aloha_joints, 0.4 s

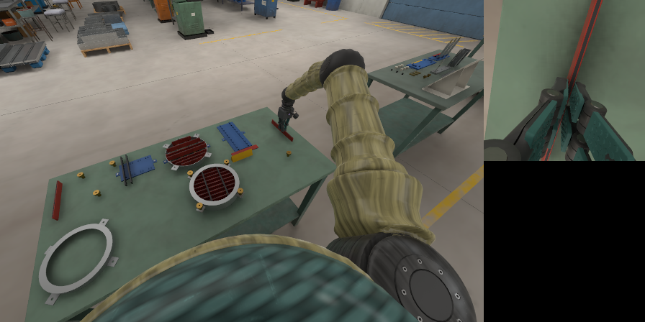R joints 105 35 8 55 -21 -50 -23, 858 -656 37, 0 0 -100, -8 100 0, 5. Torso joints 781. Base. Camera 122 -33 776, 60 -27 -76, -41 -91 0
[1.827, 0.616, 0.136, 0.953, -0.370, -0.866, -0.408, 0.05, 0.781, 0.000, 0.000, 0.000]

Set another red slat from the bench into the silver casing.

[1.871, 0.615, 0.136, 0.992, -0.399, -0.872, -0.378, 0.00, 0.781, 0.000, 0.000, 0.000]
